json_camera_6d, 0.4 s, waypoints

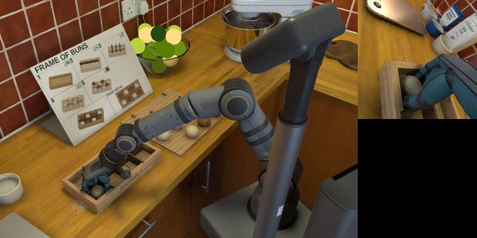R -245 213 1146, 0 77 63, -99 7 -10, 25, tips 12 12 105, 12 63 106, 5 37 57. Base. Camera 927, 0 -77 -63
{"arm": {"position": [-0.245, 0.213, 1.146], "rotation": [0.122, 0.630, -0.767, -0.993, 0.074, -0.097], "gripper": 0.025, "thumb": [0.012, 0.012, 0.105], "index": [0.012, 0.063, 0.106], "middle": [0.005, 0.037, 0.057]}, "base": [0.000, 0.000, 0.000]}

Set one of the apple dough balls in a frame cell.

{"arm": {"position": [-0.245, 0.214, 1.146], "rotation": [0.121, 0.630, -0.767, -0.993, 0.072, -0.097], "gripper": 0.031, "thumb": [0.012, 0.009, 0.105], "index": [0.012, 0.067, 0.106], "middle": [0.005, 0.037, 0.057]}, "base": [0.001, 0.000, 0.000]}
